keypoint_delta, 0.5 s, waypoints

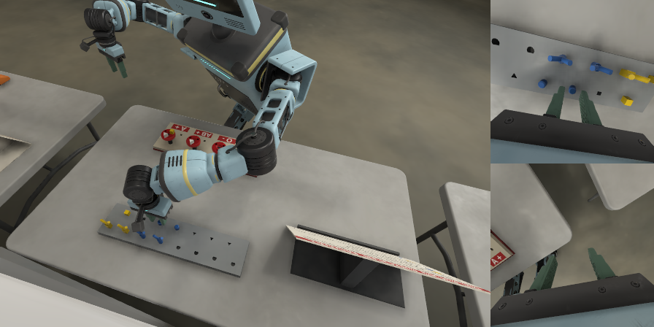R -514 604 955, 0 100 1, -80 -1 60, 59. L -240 734 335, 0 100 -1, -96 0 27, 29. Base. Camera 788, 4 79 62, 100 -6 0

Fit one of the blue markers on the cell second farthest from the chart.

R500500500 L499519501500500498500500498 B500500500
